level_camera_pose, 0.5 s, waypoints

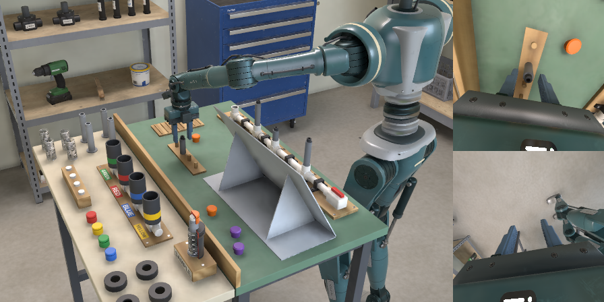R 649 846 2000, 1 100 -1, 46 -1 -89, 50. L -147 923 1599, -1 100 0, 88 1 48, 42. Base. Camera 997, 0 52 85, 100 -1 0
R662712750501600499546499411050 L463731650499600500588501548042 B500500500

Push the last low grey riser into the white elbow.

L463736650499600500588501548042
